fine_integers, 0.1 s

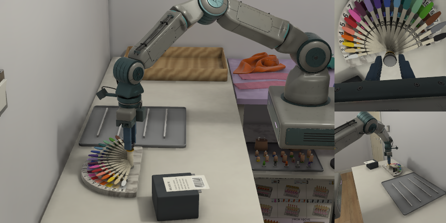R 623 299 101, 0 -1 -100, -18 -98 1, 34. Base. Camera 433 1792 806, 5 -93 -37, -100 -5 0
62267,29891,10097,31225,-2910,79,3371,0,0,0

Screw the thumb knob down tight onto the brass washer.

62305,29908,10101,31434,-452,15,0,-1,2,-3
